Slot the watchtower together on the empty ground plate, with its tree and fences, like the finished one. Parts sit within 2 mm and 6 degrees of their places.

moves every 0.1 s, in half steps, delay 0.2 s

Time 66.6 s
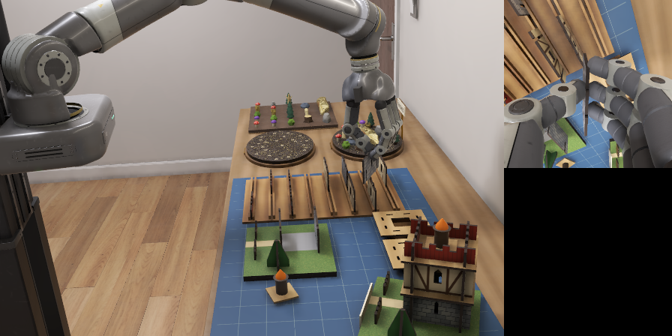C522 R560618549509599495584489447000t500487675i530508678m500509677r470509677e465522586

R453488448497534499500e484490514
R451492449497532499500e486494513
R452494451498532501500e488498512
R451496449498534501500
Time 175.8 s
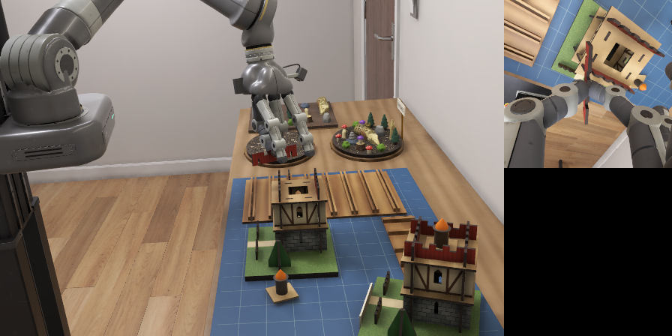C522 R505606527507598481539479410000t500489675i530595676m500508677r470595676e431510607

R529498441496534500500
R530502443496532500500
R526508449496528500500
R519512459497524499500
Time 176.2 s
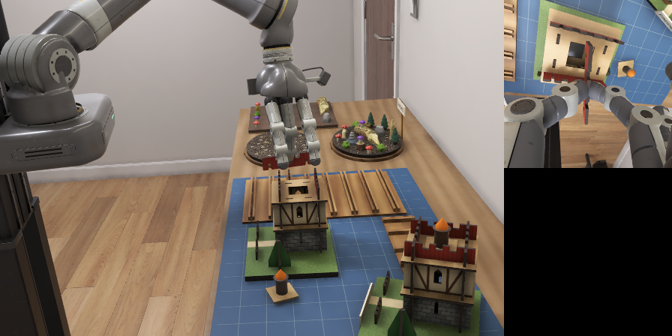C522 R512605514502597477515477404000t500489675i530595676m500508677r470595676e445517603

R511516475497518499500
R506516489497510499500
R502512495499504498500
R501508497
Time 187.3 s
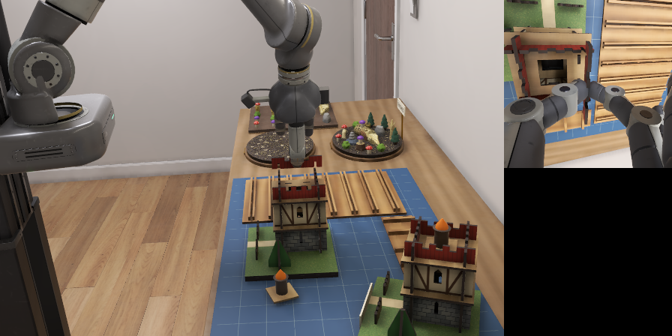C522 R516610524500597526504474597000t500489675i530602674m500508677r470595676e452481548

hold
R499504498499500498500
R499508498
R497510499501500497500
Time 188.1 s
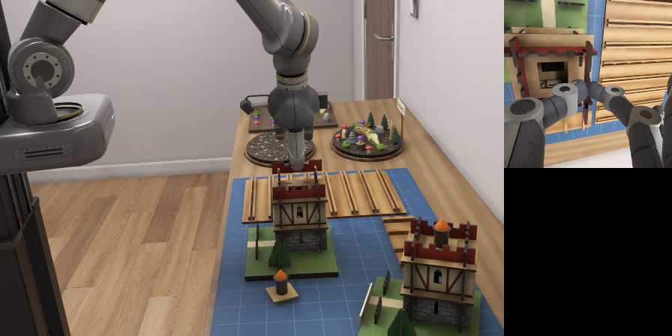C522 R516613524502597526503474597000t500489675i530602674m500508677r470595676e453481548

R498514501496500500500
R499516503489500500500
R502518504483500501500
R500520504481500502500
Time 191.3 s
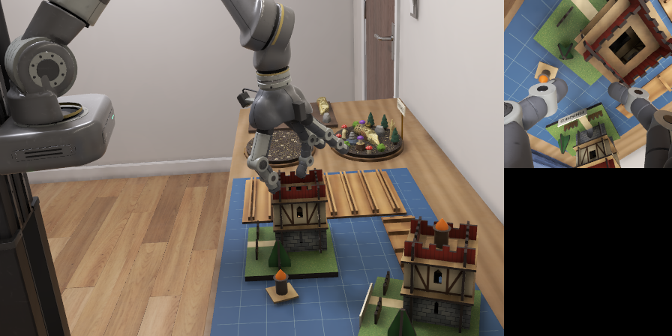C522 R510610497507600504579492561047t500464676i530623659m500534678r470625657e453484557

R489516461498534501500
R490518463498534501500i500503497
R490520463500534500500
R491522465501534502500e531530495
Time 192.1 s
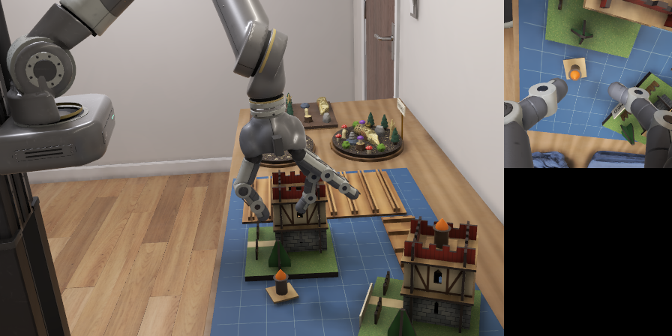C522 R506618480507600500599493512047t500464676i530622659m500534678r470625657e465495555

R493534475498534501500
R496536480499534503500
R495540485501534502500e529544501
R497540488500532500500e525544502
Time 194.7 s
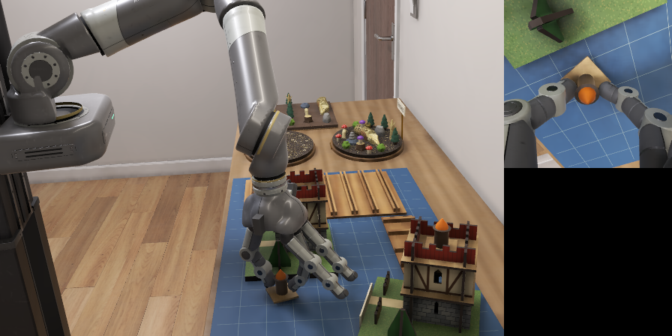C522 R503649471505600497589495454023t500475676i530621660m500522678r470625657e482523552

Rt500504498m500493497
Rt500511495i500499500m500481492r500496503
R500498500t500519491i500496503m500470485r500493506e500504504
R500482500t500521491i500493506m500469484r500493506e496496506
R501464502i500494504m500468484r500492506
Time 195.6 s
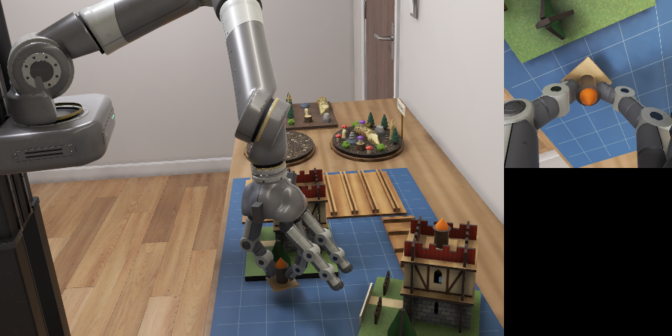C522 R504642472505600497589494454015t500479675i530611668m500518677r470614665e479519554

R516416552500518500500r500493504e458464558
R517422558500518500500i500499500r500493504e457470561
R520428565501518502500e455478561
R522432571501518502500i500498501r500495503e455482561
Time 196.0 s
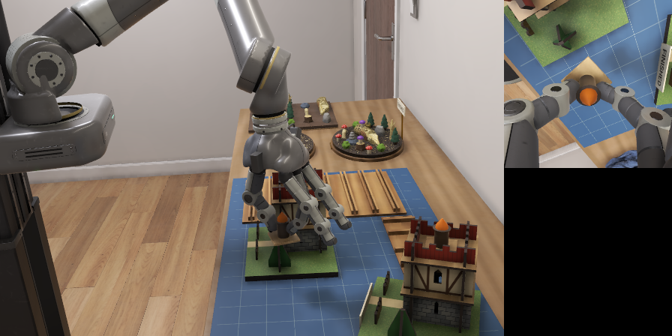C522 R506622480505600497584494446015t500479675i530607671m500518677r470605671e471509565

R524440579501518502500i500495503r500496502e455490561
R525450583500516500500e457498561
R527474586500516500500e462512558
R527498586501516502500e471524554
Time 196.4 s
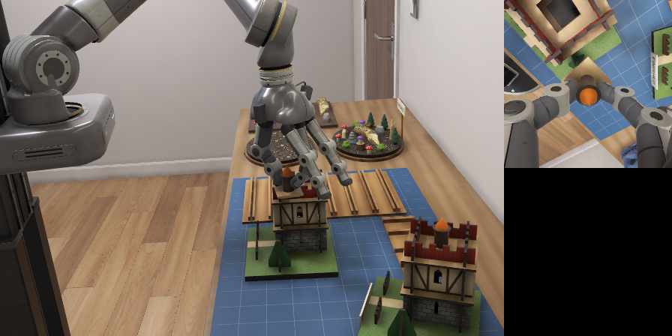C522 R510607496504600496576494435015t500479675i530605672m500518677r470599675e460504579

R518528562501510502500m500469485r500498500e490532537
R511552535e505534522
R503550512e512528508
R501536502r500499501
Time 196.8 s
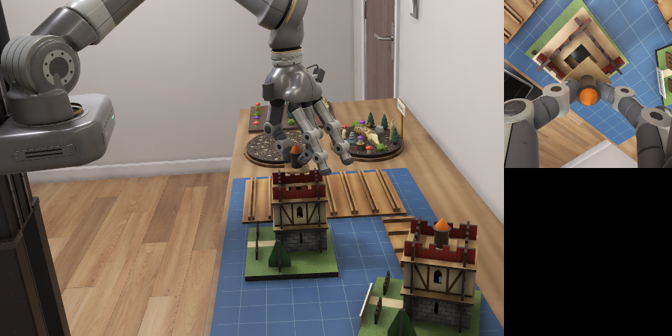C522 R515606513503600495568494427015t500480675i530601674m500518677r470597676e454509590

R499520498
R499512498
hold
hold
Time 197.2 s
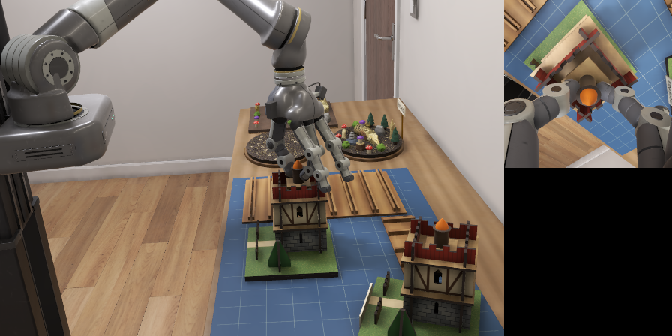C522 R516614515503600495568495427015t500480675i530601674m500518677r470596676e456514592

hold
R498504501
R499508503
R499510503
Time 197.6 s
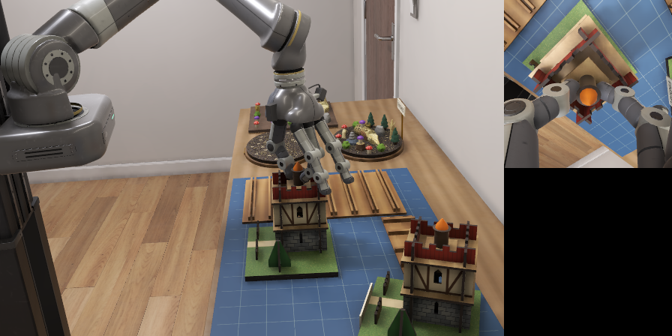C522 R516615515503600495568494427015t500480675i530601674m500518677r470595677e456514591

R500508500
R499508498
R500506500
R500508500
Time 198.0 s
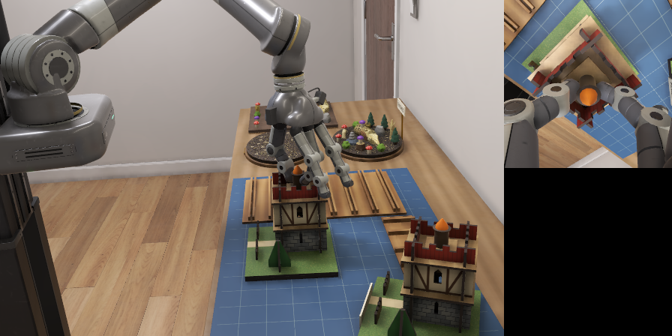C522 R516617515503600495568494427015t500480675i530601674m500518677r470595677e456515592

R500508500
hold
hold
R500502500t500510497m500483494
R500500500t500500501m500499500
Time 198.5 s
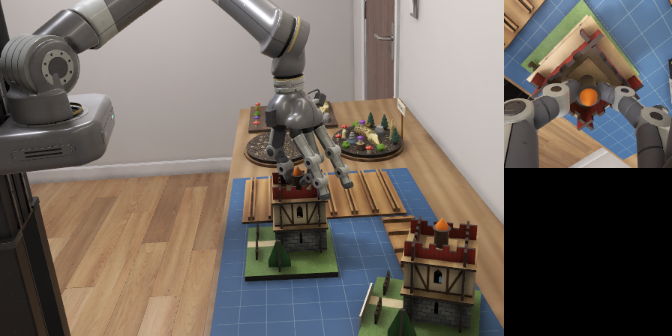C522 R516618515503600495568494427015t500480675i530601674m500518677r470595677e457515592

Rt500498500m500501500
R500500500t500498500m500502500
R500490500t500497499m500503499
R500476500t500492500i500507496m500508500r500509496
R500456500t500486500i500513491m500514500r500517491
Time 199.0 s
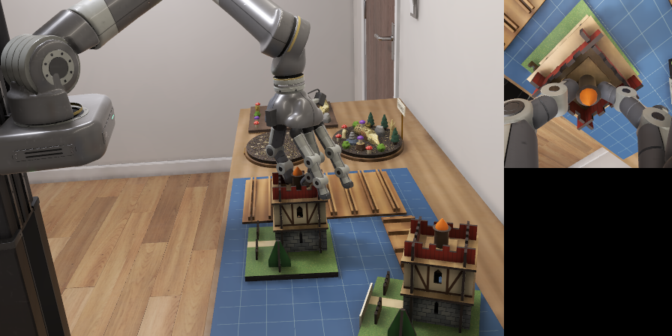C522 R516618515503600495568494427020t500477676i530601674m500520678r470595677e457515592

R502442499i500517488r500521487e484474498
R505430507t500492500i500516488r500517488e478472501
R508426518i500512491m500503500r500513489e472468501
R513432529i500507494r500509492e473472503
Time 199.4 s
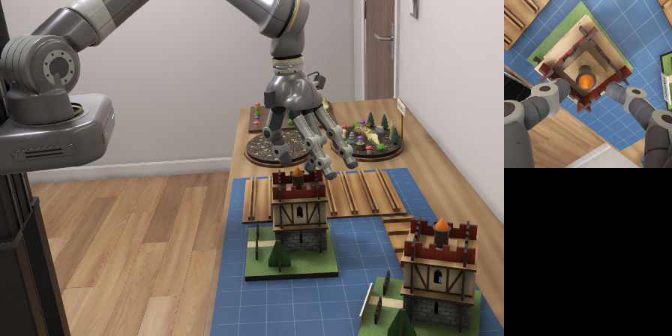C522 R516609515504600495568494427041t500467676i530612667m500532678r470609669e454511591

R517444534r500506495e478480505
R516460530i500501499r500504497e485488506
R511474521i500504496
R505488511
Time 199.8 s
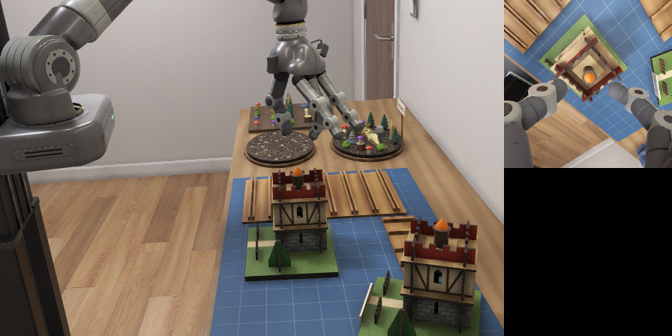C522 R519593521504600495568494427047t500463676i530621660m500534678r470623658e448505592

Ri500504496
Ri500504496
hold
hold
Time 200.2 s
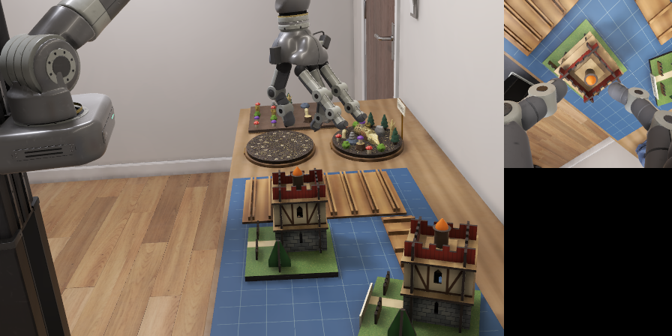C522 R520590524503600495568494427048t500463676i530622659m500534678r470625657e446504593

hold
hold
hold
hold
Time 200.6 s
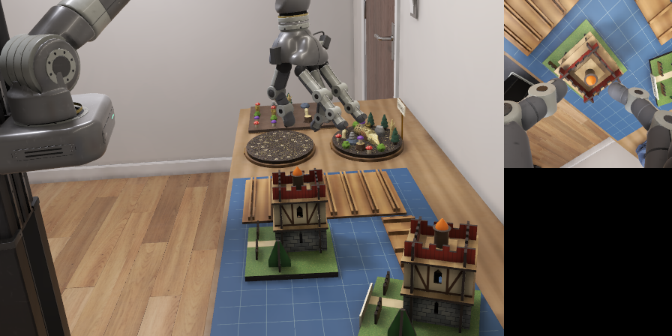C522 R520591524503600495568494427048t500463676i530622660m500534678r470624657e446504593

hold
hold
hold
hold
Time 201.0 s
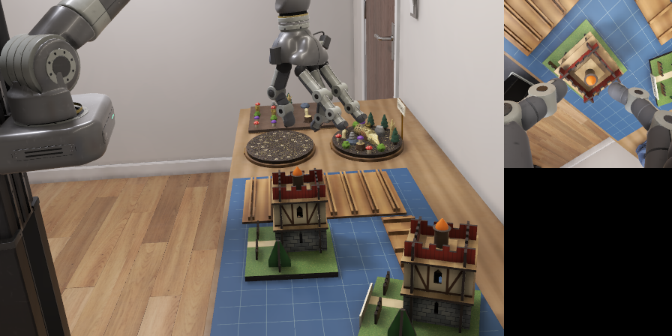C522 R520591524503600495568494427048t500463676i530622660m500534678r470624657e446504593

done
